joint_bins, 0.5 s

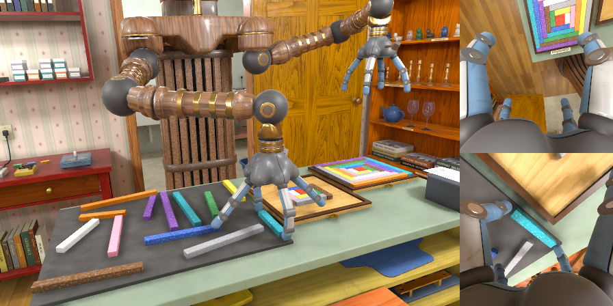R joints 19 80 -90 74 80 -87 55, 782 -24 28, 0 0 -100, 100 1 0, 133, tips 0 -77 179, 146 0 158, 0 76 179, -146 0 158. L joints 97 103 -76 118 108 -96 148, 465 553 297, 0 0 -100, 57 -82 0, 195, tips 0 110 179, 110 0 179, 0 -110 179, -110 0 179. Torso joints 319. Camera 1461 -349 418, -91 30 -27, 32 95 -4

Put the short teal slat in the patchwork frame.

128 128 128 128 128 128 128 138 128 135 127 126 128 130 128 120 127 129 128 129 128 128 128 128 128 128 128 255 128 128 128 128 128 128 128 128 128 128 128 128 128
